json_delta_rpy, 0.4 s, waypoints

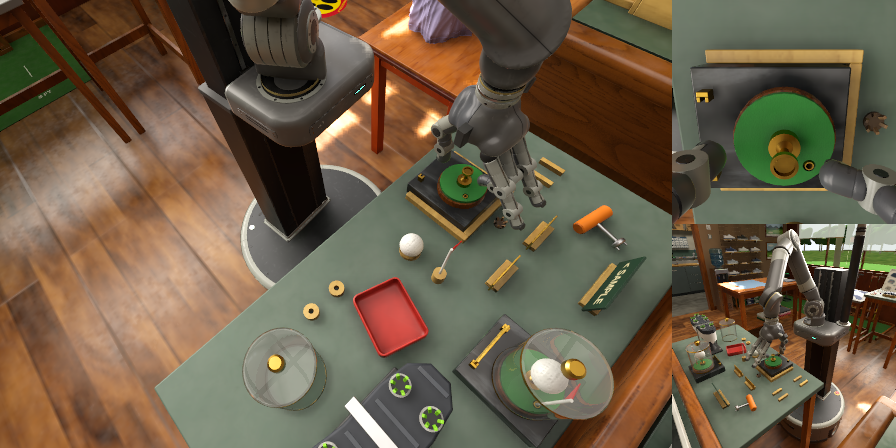R 459 42 948, 0 0 -100, 99 -15 0, 65, tips 0 -55 176, 30 121 160, 0 34 161, -30 125 157. Base. Camera 582 -382 1501, -37 31 -88, 74 66 -8

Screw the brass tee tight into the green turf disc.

{"arm": {"position": {"x": 0.0, "y": 0.8, "z": -2.7}, "rotation": {"roll": 0.0, "pitch": -0.1, "yaw": 48.2}, "grip": 0.28, "thumb": {"thumb_x": 0.0, "thumb_y": 19.5, "thumb_z": -16.6}, "index": {"index_x": 0.0, "index_y": 3.7, "index_z": -3.4}, "middle": {"middle_x": 0.0, "middle_y": -5.0, "middle_z": -1.6}, "ring": {"ring_x": 0.0, "ring_y": -0.1, "ring_z": -0.2}}}
